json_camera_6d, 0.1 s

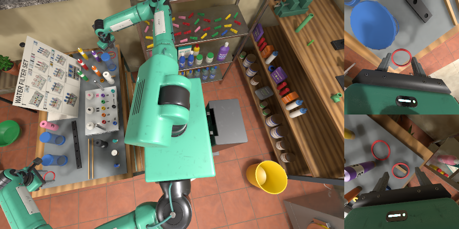R -440 -451 1085, -15 23 96, 56 -78 27, 75. L -648 327 798, 1 32 95, 74 63 -22, 58. Base. Camera 1836, -1 -31 -95
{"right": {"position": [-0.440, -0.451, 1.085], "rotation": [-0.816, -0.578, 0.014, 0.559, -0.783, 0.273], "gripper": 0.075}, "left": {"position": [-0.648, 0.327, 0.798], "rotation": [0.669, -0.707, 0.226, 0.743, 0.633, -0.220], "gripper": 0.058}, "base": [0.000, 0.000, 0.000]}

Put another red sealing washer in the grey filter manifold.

{"right": {"position": [-0.441, -0.451, 1.085], "rotation": [-0.816, -0.578, 0.014, 0.559, -0.783, 0.273], "gripper": 0.075}, "left": {"position": [-0.646, 0.307, 0.751], "rotation": [0.670, -0.708, 0.224, 0.742, 0.632, -0.223], "gripper": 0.053}, "base": [0.000, 0.000, 0.000]}
